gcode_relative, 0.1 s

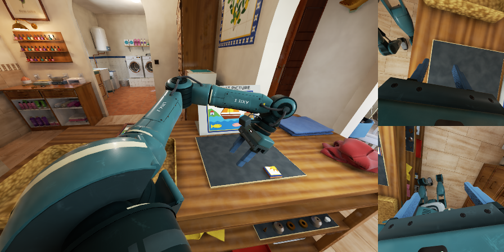R 357 -214 398, 0 0 -100, 0 -100 0, 110. L 408 266 123, -38 22 -90, 49 87 1, 58. Base. Head 57 30. Camera 79 76 443, 47 73 -50, 84 -55 0

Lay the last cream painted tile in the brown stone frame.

M100 (base) 2.8 -1.3 0.0
